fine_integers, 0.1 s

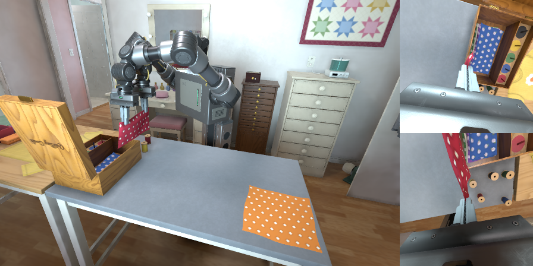R 451 39 258, 2 2 -100, 58 -81 0, 2. L 590 140 257, 13 10 -99, 58 -81 -1, 2. Base. Camera 850 971 590, -58 -70 -42, -78 63 3
45088,3870,25790,-29794,-9623,-394,192,59009,14012,25706,-29276,-9395,-2430,195,0,0,0

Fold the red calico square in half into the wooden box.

45048,4055,25887,-29812,-9621,-388,0,58996,14212,25817,-29294,-9399,-2443,0,691,-1,-21
